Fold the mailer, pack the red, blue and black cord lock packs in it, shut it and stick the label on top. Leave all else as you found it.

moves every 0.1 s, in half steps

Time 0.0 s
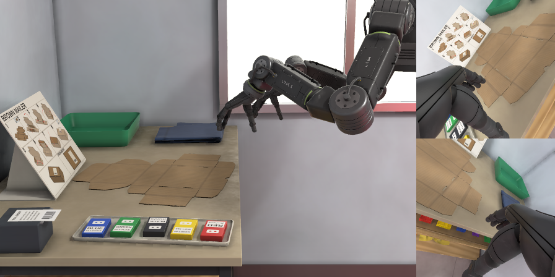C515 R552616772500600500408500540080t513490603i518589604m503590605r489590602l476588586e644592779 L521603673500600500592500460081t513510603i518411604m503410605r489410602l476412586e587577606

R502498500 L502498500
B503498505
B512493517
B524486534
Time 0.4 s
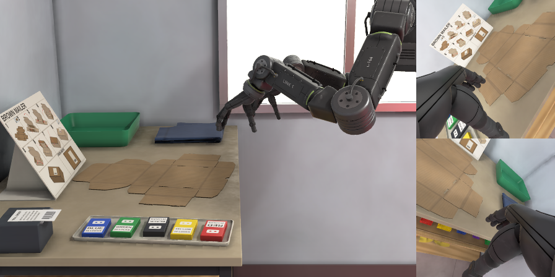C515 R548616770500600500407500537080t513490603i518589604m503590605r489590602l476588586e641592781 L520602670500600500593500463081t513510603i518411604m503410605r489410602l476412586e588577606

B535480550
R496506510 B543476561
B548473567
B549473569
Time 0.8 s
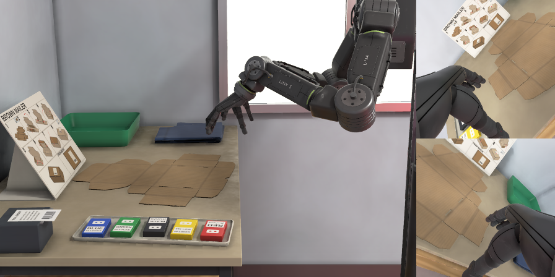C515 R521617767500600500402500520080t513490603i518589604m503590605r489590602l476588586e614592792 L512603664500600500598500480081t513510603i518411604m503410605r489410602l476412586e591577611

B546475566
B540478558
B531482545
B520489528
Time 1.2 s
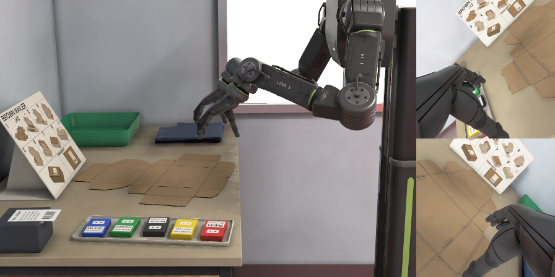C515 R500617758500600500400500504080t513490603i518589604m503590605r489590602l476588586e586592798 L507603655500600500600500496081t513510603i518411604m503410605r489410602l476412586e594577616

B508496511
hold
hold
hold
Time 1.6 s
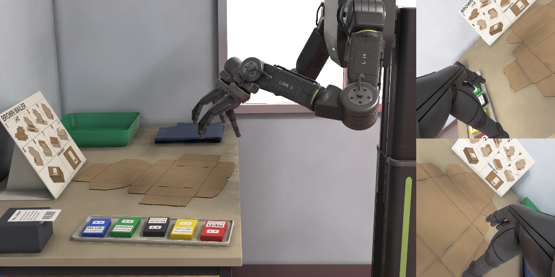C515 R500616757500600500400500503080t513490603i518589604m503590605r489590602l476588586e583592799 L508602654500600500600500497081t513510603i518411604m503410605r489410602l476412586e594576616

hold
hold
hold
hold
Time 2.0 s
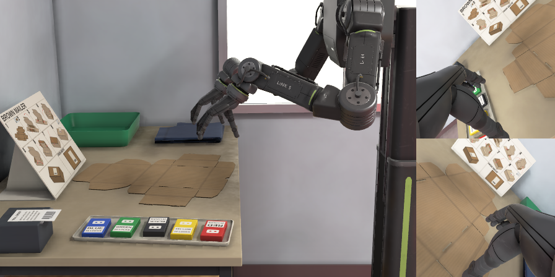C515 R499617757500600500400500503080t513490603i518589604m503590605r489590602l476588586e582592799 L507603654500600500600500497081t513510603i518411604m503410605r489410602l476412586e594577616

hold
hold
hold
hold
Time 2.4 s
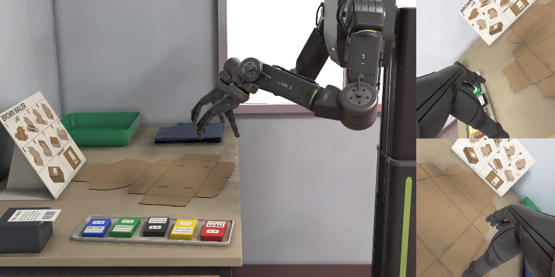C515 R499616757500600500400500503080t513490603i518589604m503590605r489590602l476588586e582592799 L507603654500600500600500497081t513510603i518411604m503410605r489410602l476412586e594577616

R502504502 L502502502
R502514502e500514500 L502512502e498516500
R504530502e498532500 L504528500e498532500
R502546502e498548500 L502546500e498548500
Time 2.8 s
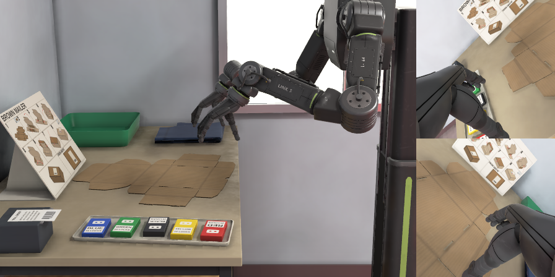C515 R499620757500600500400500503080t513490603i518589604m503590605r489590602l476588586e583594799 L507606654500600500600500497081t513510603i518411604m503410605r489410602l476412586e594579616

R502558500e500554498 L502560500e500556502
R502564500e502556498 L502564502e502558504
R502560500e502554498 L502560502e502556502
R502554502e500552500 L502554502e500554502
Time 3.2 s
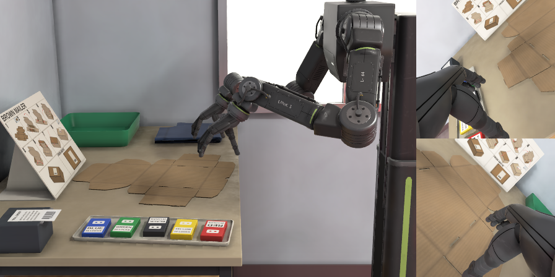C515 R499630757500600500400500503080t513490603i518589604m503590605r489590602l476588586e583603798 L507617654500600500600500497081t513510603i518411604m503410605r489410602l476412586e594588616

R502550502e498552500 L502550502e498552500
R502552502e498552500 L502550502e498554500
R502552502e498554500 L502550500e498554500
R502552500e498554500 L502552500e498554500
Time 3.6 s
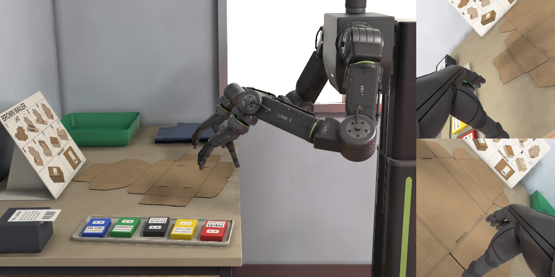C515 R499640757500600500400500503080t513490603i518589604m503590605r489590602l476588586e583613799 L507626654500600500600500497081t513510603i518411604m503410605r489410602l476412586e594597616

R502552500e498554498 L502552500e498554502
R502546500e498552498 L502546502e498552500
R502534502e494548500 L502534502e494548500
R502518502 L502518502
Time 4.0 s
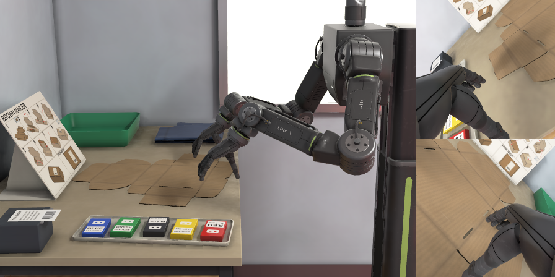C515 R499647757500600500400500503080t513490603i518589604m503590605r489590602l476588586e583622798 L507633654500600500600500497081t513510603i518411604m503410605r489410602l476412586e594606616

hold
hold
hold
Rt504502501i500502499
Rt528520501i501511495m500507499r500503499
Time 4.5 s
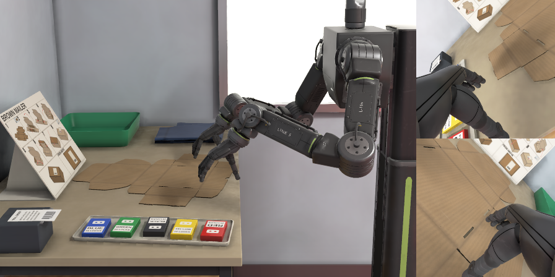C515 R499647757500600500400500503080t513490603i518589604m503590605r489590602l476588586e582623799 L507634654500600500600500497081t513510603i518411604m503410605r489410602l476412586e594608616

Rt548546491i503519490m500517496r499510496l498503498
Rt545568474i504528480m500532486r497520490l495506496
Rt514575461m500530483r497523486l492511491
Rt488557467i502512489m500516490r497518488l492513488
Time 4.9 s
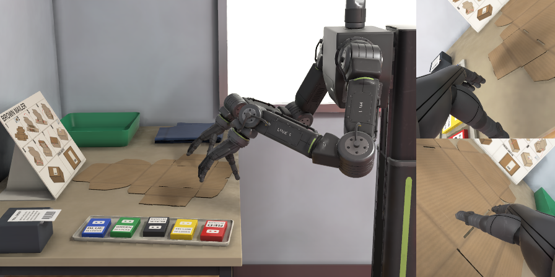C515 R499648757500600500400500503049t568555581i521614589m503620594r487609593l472593582e582623799 L507634654500600500600500497081t513510603i518411604m503410605r489410602l476412586e594608616

Ri501505494m500507493r498512489l495508492
Rt486512494i501504496m501504496r499507493l498504495
Rt493504498l499502498
R500496512502492498500m500502498l499502497 L484500510500504500500t500495501i500505501m500506500r500506500l500504502e478492500
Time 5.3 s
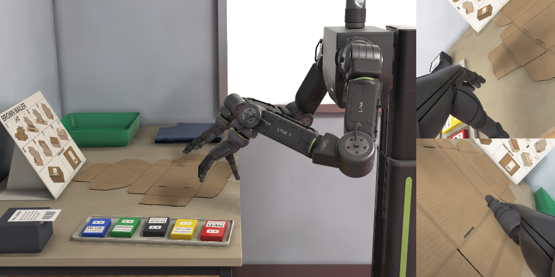C515 R499648757500600500400500503024t548586563i522619584m504628586r485622582l467601574e582623799 L507634654500600500600500497081t513510603i518411604m503410605r489410602l476412586e594608616

R498492534504478494500i500502497 L450502525500508498500t500489501i500511501m500511500r500511500l500508504e440478501
R493486554504466492500i500502497 L418502537500512498500t500492501i500506501m500511500r500511500l500508504e406466507
R489484566504458490500e479454580 L399502543498514498500t500495500i500504500m500505500r500505500e394470521
R487482570504456490500e473440588 L395500545498516498500t500496500i500502500r500503500l500501501e397484543
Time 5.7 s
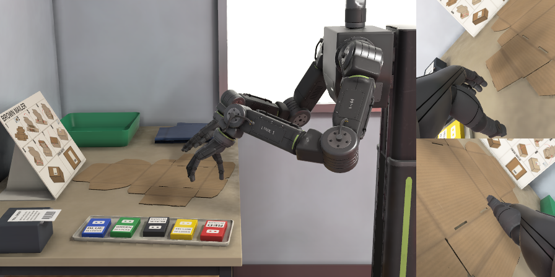C515 R498646764504600503401504487024t547587563i522619583m503628586r485622582l466603572e581619807 L496635659502600500600498491068t513501605i518419606m503421605r490421602l476420590e581604617

R487480570506456488500e469430588 L393500545500516498500t500483501i500510501m500503500l500501500e401494561
R485478568506456488500e469428576 L395500547500516500500t500498500i500502500m500501500r500501500
R483478566506456488500e469428564 L393500547500516500500t500490500i500504500m500504500
R479480566506456490500e467428554 L393500549500516500500t500507499i500497499m500499500
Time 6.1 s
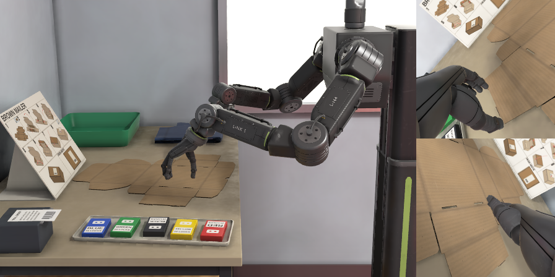C515 R495643776509599509409512461024t547587563i522619583m503628586r485622582l466603572e575607820 L477635666504600499598496482056t513493605i518425606m503423605r490422602l477424591e565603628

R477480566504456490500e467432542 L391500549500516500500m500499500
R473480566504458490500e464434532 L399508545500516500500m500499500
R473478564506458488500e462438520 L409520539498514500500
R471478560506458490500e458442509 L430544529498510500500
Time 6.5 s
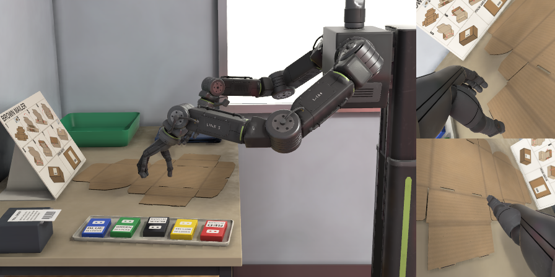C515 R491640787512598515423519440024t547587563i522619583m503628586r485622582l466603572e570596827 L459637674506600499596494472062t513498604i518423605m503423605r490422602l477424591e550597643

R469478558506456490500e454446499 L458574519
R467478556506456490500e450448489 L480578510
R465478554506456490500e444448479 L496554502
R465484550506458490500e442452469
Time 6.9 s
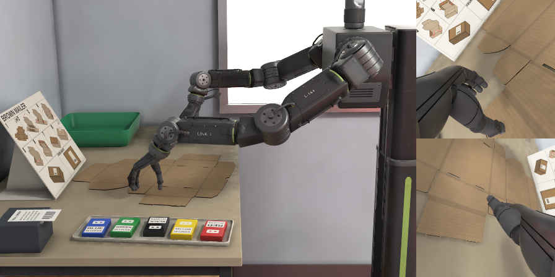C515 R485637797514597522442526422024t547587563i522619583m503628586r485622582l466603572e562587826 L453648677506600498595494470063t513498604i518423605m503423605r490422602l477424591e545596653

R465494544506462490500e445456459
R472524534504470494500e449470455 L504500500500500502500
R480564520504482496500e459494449
R488576510e471512452
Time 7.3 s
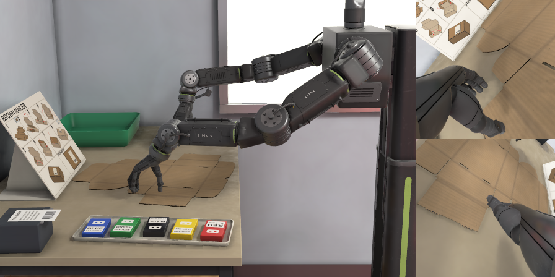C515 R479640804514595527459530414024t547587563i522619583m503628586r485622582l466603572e554581820 L453649676505600498595495470063t513498604i518423605m503423605r490422602l477424591e546596653

R496554502i500502498e484514468
Ri500502497
R504506498 L504498498
Ri501502497
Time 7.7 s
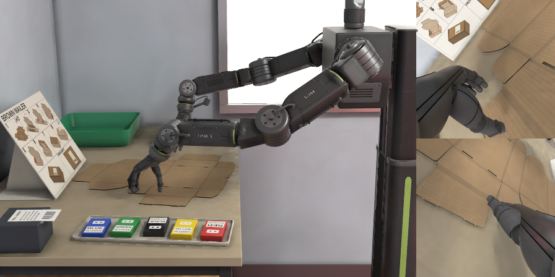C515 R479647804514595528460531414025t547587563i522620583m503628586r485622582l466603572e552583816 L453649676505600498595495470063t513498604i518423605m503423605r490422602l477424591e546596652

Ri501502498
hold
hold
R504496498i500501498
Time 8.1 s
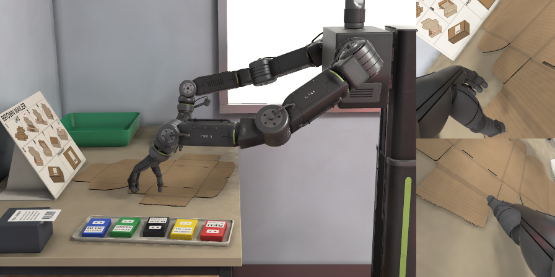C515 R479647804514595528460531414025t547587563i523621581m503628586r485622582l466603572e552583816 L453649676505600498595495470063t513498604i518423605m503423605r490422602l477424591e546596652

L506496500
Ri500499500
Ri500499501
hold
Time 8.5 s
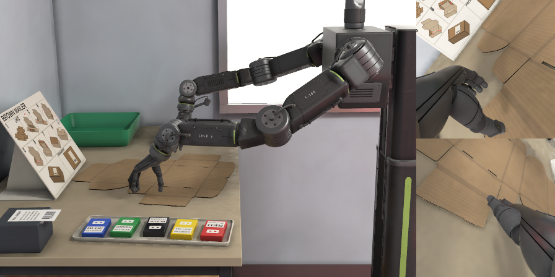C515 R479647804513595528460531414025t547587563i523621581m503628586r485622582l466603572e552583817 L454649676505600498595495470063t513498604i518423605m503423605r490422602l477424591e546597652

hold
R508518498 L506520498
R512538498 L508538498
R512544498 L508546498
R510536498 L510534498
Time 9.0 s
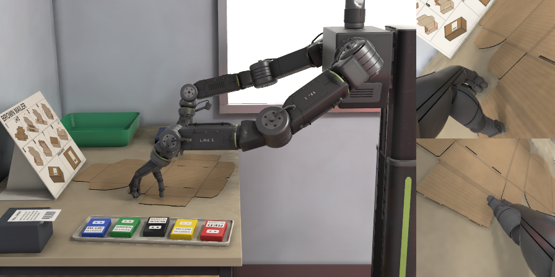C515 R480652804514595528460531414025t547587563i523621581m503628586r485622582l466603572e553585816 L454654676505600498595495470063t513498604i518423605m503423605r490422602l477424591e546598653

R520520494 L530520494500504500500
R532510492500498500500 L556516489498510496500m500499501
R542506491m503499502 L572516483498518494500
R546504493m504498503 L580514479498522492500m501505501
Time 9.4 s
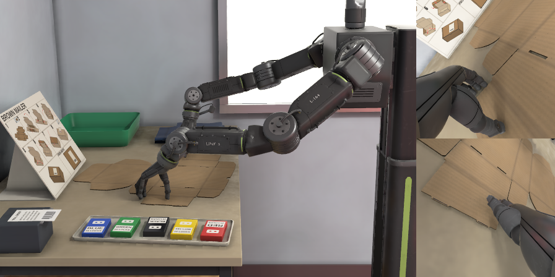C515 R484654803512596527460529413027t547587563i523621581m500632581r485622582l466603572e556587819 L460654675503600498594496466067t513498604i517421605m503416604r490422602l477424591e552602647

R548502493502496498500 L582514477498524490500i500503500m501509501
R548502495i500499501m505496505 L582514479496524488500t500498501m501504502r500502500l500499500
R548502495502496498500m505495506 L580514481496526488500t500492501i500506501r500503500
R548502495m506495507 L578514481496526488500t499500500i500502501m501509501r500499500l500498499
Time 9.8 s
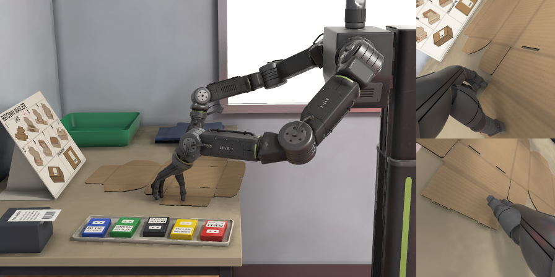C515 R491654802512596527461529413027t547587563i523621581m501632581r485622582l466603572e563588826 L473654672504600496588494453067t513496605i517422605m502411604r490424602l477423591e561606637

R548502495502496498500i500499502m506494507 L578514483496526488500t500502500i501502501m501515502r500499500l500498499
R546504495i499499502m506494507 L578514483496524488500t500504499m502518501r500498500
R546504493i499499501 L578514483494524488500i501505501m501516501
R546504493504496496500i499499501m505493508e524490522 L578514483494524488500m502515501
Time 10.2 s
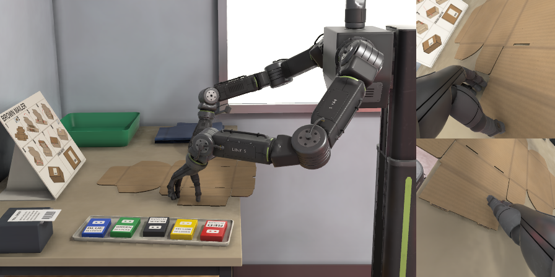C515 R499654801511596527462529412026t547587563i522620582m503631583r485622582l466603572e569587832 L485654669505600494581492442065t513498604i517419605m503423605r490422602l477422590e568606628

R548504495m505492508 L578514483494524488500i501507501m501510501
R546502495504496496500i499500500 L572512485494524488500i501510501l500501500
R532492496i500501500m506492509 L550502487i502511501m500502500
R512482500502498498500m506492508 L530490494t500501500m500498500r500499500l500499500
